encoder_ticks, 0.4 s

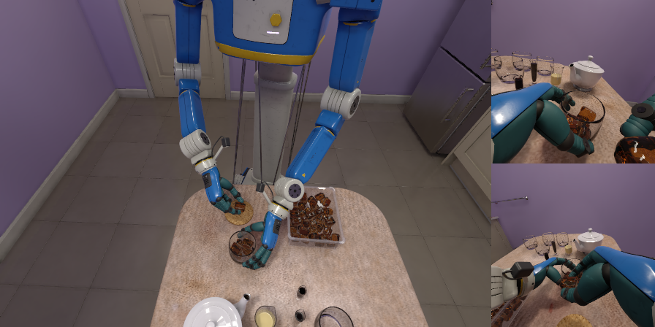R joints 0 13 -33 90 42 -32 21, 442 52 124, -11 71 -69, 99 15 0, 11, tips 15 30 124, 16 68 126, 6 44 70. L joints -2 8 -21 69 -41 -5 115, 526 101 38, 43 -66 -61, -84 -55 0, 77, tips 15 -1 124, 21 -93 126, 4 -93 125. Torso joints 797. Base. Camera 811 211 740, -64 -24 -73, -35 94 0
2046,2191,1668,3075,2529,1678,2290,11,15,30,124,16,68,126,6,44,70,2023,2141,1807,2833,1586,1986,3358,77,15,-1,124,21,-93,126,4,-93,125,797,0,0,2048

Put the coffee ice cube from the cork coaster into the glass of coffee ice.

2188,2147,1622,2931,2418,1731,2474,8,15,32,124,16,66,124,6,43,70,2021,2143,1805,2837,1587,1985,3358,62,16,-12,125,21,-86,126,4,-89,125,797,0,0,2048
